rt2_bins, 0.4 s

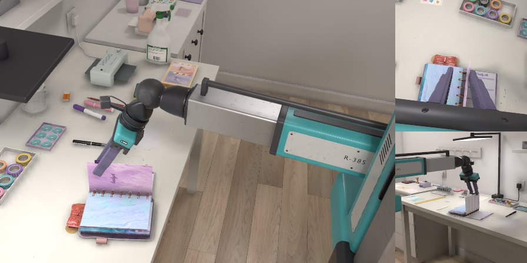R 88 827 143, -14 46 -87, 98 20 -5, 36. Camera -737 460 962, 78 11 -61, 20 -98 9

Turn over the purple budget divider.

0 67 114 86 158 85 144 183
